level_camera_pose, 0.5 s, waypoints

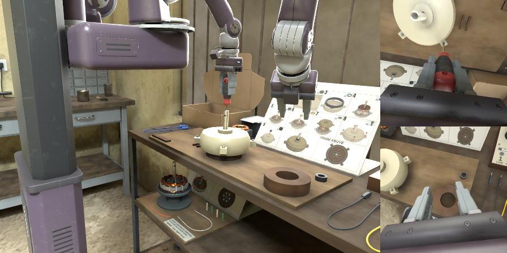R 268 132 703, 31 76 57, 89 -2 -46, 46. L 141 122 1052, 0 100 0, -61 0 80, 32. Base. Camera 352, 0 24 97, 100 -1 0
R567533426531576557589498454046 L535531513500600500439500580032 B500500500

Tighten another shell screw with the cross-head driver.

L535531514500600500550500587022
